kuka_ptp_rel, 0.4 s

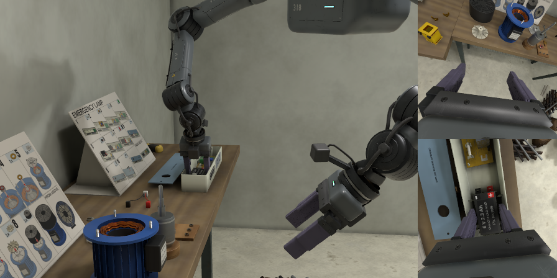R joints 57 51 -114 97 -64 -29 85, 254 -378 869, -20 -28 -94, -82 57 0, 52. L joints -8 65 -10 85 -41 15 -134, 466 464 1012, 54 -48 -69, -58 -81 11, 94. Torso joints 630. Base. Camera 974 1170 1383, -43 -87 -23, -90 45 -2

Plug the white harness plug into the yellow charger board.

R: PTP_REL {A1 4.18, A2 3.26, A3 2.26, A4 6.67, A5 -6.97, A6 0.89, A7 3.65}
R: GRIP(29.6)
L: PTP_REL {A1 0.10, A2 0.00, A3 -0.04, A4 -0.06, A5 -0.03, A6 0.01, A7 -0.02}
